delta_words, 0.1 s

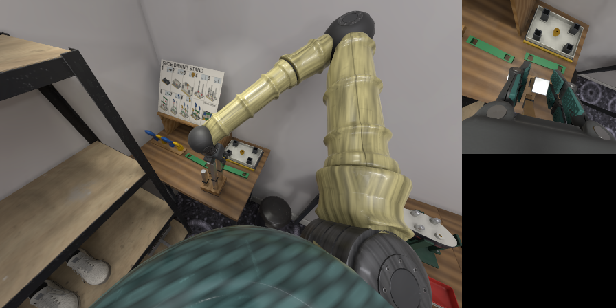R -53 538 463, 17 88 44, 93 0 -37, 40. Base. Head -25 48. Camera 753, 0 74 67, 100 0 0

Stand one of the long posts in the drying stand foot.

R right 0 close 31 B500500500 E500500
